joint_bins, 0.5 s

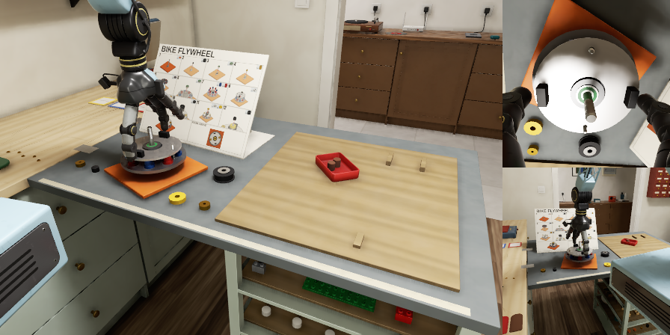R joints -12 35 -5 113 5 28 5, 676 83 107, 7 0 -100, 100 -3 7, 136, tips 0 -82 177, 30 120 160, 0 77 178, -30 120 161. Torso joints 549. Camera -69 -413 474, 84 25 -48, 28 -96 -2

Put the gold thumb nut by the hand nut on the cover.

128 120 126 127 128 136 130 214 128 134 127 128 128 128 128 130 128 128 128 128 128
